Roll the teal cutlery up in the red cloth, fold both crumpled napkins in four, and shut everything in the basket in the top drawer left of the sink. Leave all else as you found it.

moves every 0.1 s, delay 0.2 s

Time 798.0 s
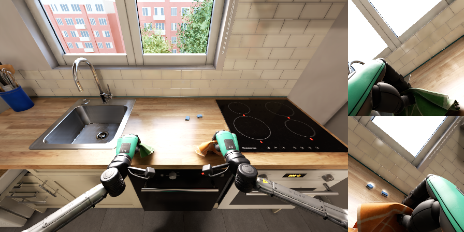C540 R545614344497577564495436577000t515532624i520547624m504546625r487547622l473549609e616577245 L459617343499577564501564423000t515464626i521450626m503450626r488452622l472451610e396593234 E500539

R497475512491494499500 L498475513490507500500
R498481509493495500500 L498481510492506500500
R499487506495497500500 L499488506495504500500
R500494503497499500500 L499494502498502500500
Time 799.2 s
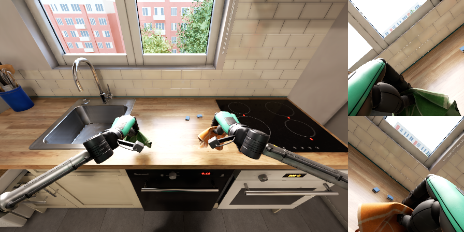C540 R543602350493587549487450586000t515532624i520547624m504546625r487547622l473549609e618568253 L458604349506586550490551414000t515464626i521450626m503450626r488453622l472451610e389581246 E500539

hold
hold
hold
hold
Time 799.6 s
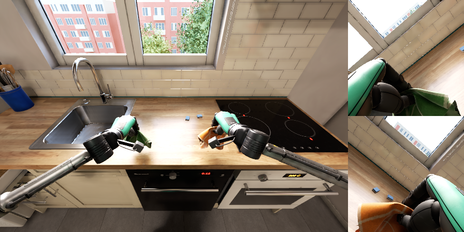C540 R543602350493587549487450586000t515532624i520547624m504546625r487547622l473549609e618568253 L458605349506586550490551414000t515464626i521450626m503450626r488453622l472451610e389582246 E500539

hold
hold
hold
hold
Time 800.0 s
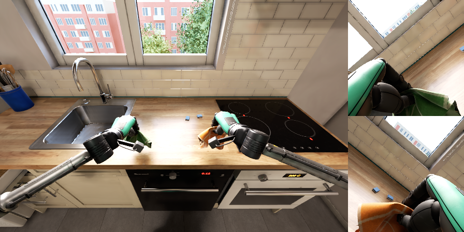C540 R543602350493587549487450586000t515532624i520547624m504546625r487547622l473549609e618568253 L458605349506586550490551414000t515464626i521450626m503450626r488453622l472451610e389582246 E500539

hold
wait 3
B500503500
B500508500
B501514500
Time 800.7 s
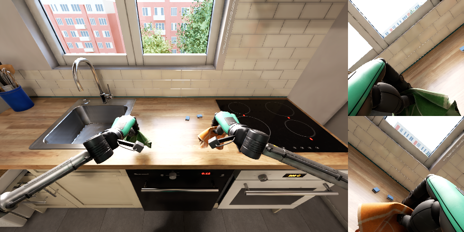C540 R543602350493587549487450586000t515532624i520547624m504546625r487547622l473549609e618568253 L458605349506586550490551414000t515464626i521450626m503450626r488453622l472451610e389582246 E500539

B501520500
B501526501
B501532501
B502537501
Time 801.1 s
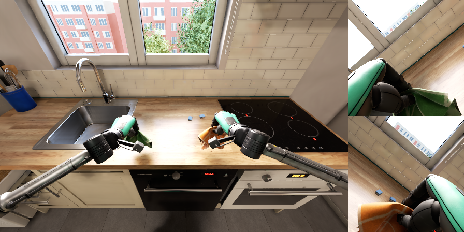C540 R543602350492587549487450586000t515532624i520547624m504546625r487547622l473549609e619568253 L457604349506586550490551414000t515464626i521450626m503450626r488453622l472451610e389582246 E500539

B502541500
B502546500
B502550500
B502554501
